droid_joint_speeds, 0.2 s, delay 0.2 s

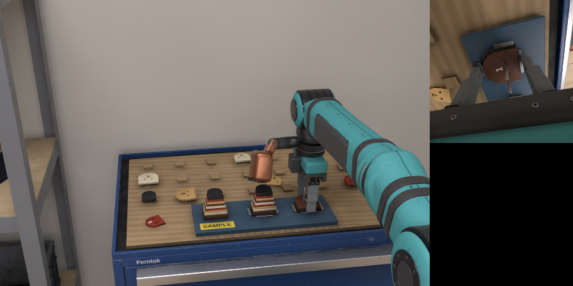R joints -23 -9 104 0 85 -90, 523 202 43, -1 0 -100, -92 -39 1, 64. Base. Camera -551 118 705, 86 24 -44, 27 -96 -1

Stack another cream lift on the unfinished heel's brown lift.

[-0.04, 0.01, -0.25, -0.03, 0.22, 0.09, 0.42, 0.000, 0.000, 0.00]
